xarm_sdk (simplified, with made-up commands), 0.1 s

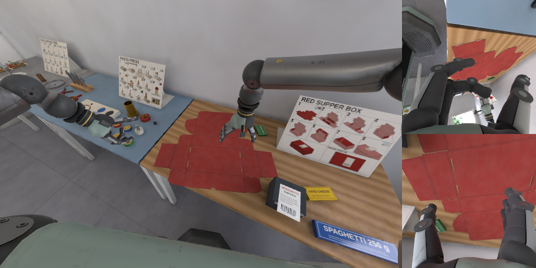R 556 -97 153, 0 0 -100, 0 100 0, 126, tips 0 -75 145, 23 74 147, 0 74 147, -23 74 147. L 463 383 179, 21 -49 -85, 95 -10 30, 59, tips 0 98 131, 23 1 140, 0 22 97, -23 1 140. Base. Camera 133 14 633, 66 9 -75, 14 -99 0
right.set_servo_cartesian([556.5, -97.0, 153.0, -179.9, -0.1, 180.0])
right.set_gripper_position(850)
right.move_thumb(0.0, -75.3, 145.1)
right.move_index(23.0, 73.6, 146.7)
right.move_middle(0.0, 73.6, 146.7)
right.move_ring(-23.0, 73.6, 146.7)
left.set_servo_cartesian([463.4, 383.4, 179.1, 160.7, 26.3, 75.3])
left.set_gripper_position(396)
left.move_thumb(0.0, 98.0, 131.0)
left.move_index(23.0, 0.8, 140.4)
left.move_middle(0.0, 21.6, 97.5)
left.move_ring(-23.0, 0.8, 140.4)
base.move(0.0, 0.0, 0.0)

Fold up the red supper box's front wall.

right.set_servo_cartesian([556.4, -96.9, 152.7, -179.9, -0.1, 180.0])
left.set_servo_cartesian([475.6, 340.1, 179.3, 161.9, 30.6, 76.4])
left.set_gripper_position(394)
left.move_thumb(0.0, 97.5, 131.5)
left.move_index(23.0, 0.4, 140.6)
left.move_middle(0.0, 21.5, 97.4)
left.move_ring(-23.0, 0.4, 140.6)
base.move(-0.1, 0.1, 0.0)
